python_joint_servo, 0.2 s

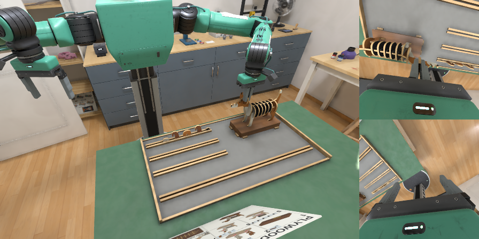R joints 99 74 -83 127 -78 101 -103, 427 -348 391, -1 0 -100, -39 -92 0, 110. L joints 59 73 -64 118 80 -90 43, 478 394 229, 0 0 -100, 1 -100 0, 6. Torso joints 761. Base. Camera 1040 -106 687, -74 23 -64, 32 95 -3
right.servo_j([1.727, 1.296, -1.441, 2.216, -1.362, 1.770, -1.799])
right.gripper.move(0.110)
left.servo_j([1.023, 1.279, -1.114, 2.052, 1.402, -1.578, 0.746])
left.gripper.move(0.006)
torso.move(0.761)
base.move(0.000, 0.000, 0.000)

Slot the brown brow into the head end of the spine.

left.servo_j([1.014, 1.277, -1.119, 2.049, 1.392, -1.567, 0.746])
left.gripper.move(0.000)
